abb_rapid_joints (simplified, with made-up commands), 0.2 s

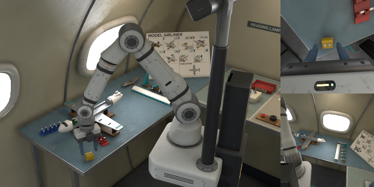R joints -25 31 123 0 26 66, 456 187 49, 0 0 -100, -65 -76 0, 54. Torso joints 540. Base. Camera -248 1312 1080, 32 -81 -49, -93 -37 0
MoveAbsJ [-25.3,30.7,122.6,-0.1,26.5,65.9], v10, fine, tool0;
g_MoveTo 53.8;
Set_torso [540.5];
Set_base [0.0,0.0,0.0];

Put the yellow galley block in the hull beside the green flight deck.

MoveAbsJ [-25.3,32.9,122.6,-0.1,24.2,65.9], v100, fine, tool0;
Set_base [-0.1,0.0,0.0];
